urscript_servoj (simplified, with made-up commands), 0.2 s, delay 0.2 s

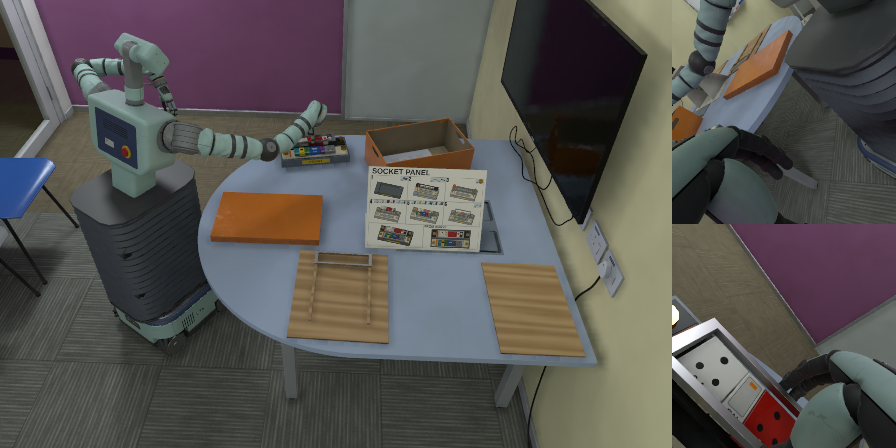R joints 62 46 -12 53 96 -95 -17, 667 -359 68, -6 -6 -100, 71 70 -8, 52, tips 12 7 104, 20 71 105, 5 71 105. L joints 47 86 -33 126 139 -77 -33, 377 221 130, 0 0 -100, 17 99 0, 54, tips 13 -6 104, 20 -72 106, 5 -73 105. Torso joints 162. Base. Camera -915 -1588 1419, 60 41 -68, 58 -81 2
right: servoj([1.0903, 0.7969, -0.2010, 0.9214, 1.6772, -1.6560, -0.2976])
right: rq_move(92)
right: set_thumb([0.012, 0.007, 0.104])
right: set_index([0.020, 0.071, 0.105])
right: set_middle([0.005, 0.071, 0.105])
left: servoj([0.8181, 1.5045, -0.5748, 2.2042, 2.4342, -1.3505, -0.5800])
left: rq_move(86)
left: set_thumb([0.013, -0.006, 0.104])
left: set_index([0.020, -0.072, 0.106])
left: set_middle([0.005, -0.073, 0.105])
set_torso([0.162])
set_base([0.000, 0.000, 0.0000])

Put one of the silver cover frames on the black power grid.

right: servoj([1.1102, 0.7933, -0.1955, 0.8674, 1.6916, -1.6694, -0.3308])
right: rq_move(139)
right: set_thumb([0.015, 0.045, 0.094])
right: set_index([0.018, 0.050, 0.102])
right: set_middle([0.004, 0.052, 0.100])
left: servoj([0.8190, 1.5033, -0.5758, 2.2033, 2.4338, -1.3514, -0.5792])
left: set_middle([0.006, -0.073, 0.105])
set_base([0.000, 0.000, 0.0002])
